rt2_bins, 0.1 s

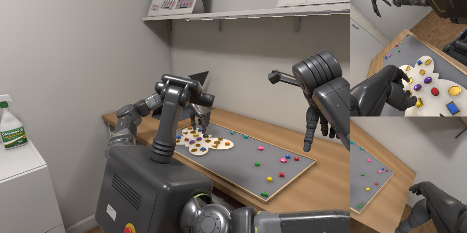R 435 -275 245, 0 0 -100, 100 0 0, 96, tips 15 -12 123, 21 106 124, 4 106 125, -13 107 122, -28 104 102. L 542 280 67, 0 0 -100, 3 100 0, 26, tips 15 -19 124, 15 -77 126, 6 -44 74, -10 -40 66, -21 -39 60. Base. Camera -215 -515 561, 58 73 -36, 77 -63 -6

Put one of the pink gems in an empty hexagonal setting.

0 128 128 128 128 128 128 0 128 128 128 128 128 128 128 128 128 128 128 128 128 128 128 136 113 130 128 128 139 186 128 128 128 128 128 128 128 128 128 128 128 128 128 128 128 128 128 128
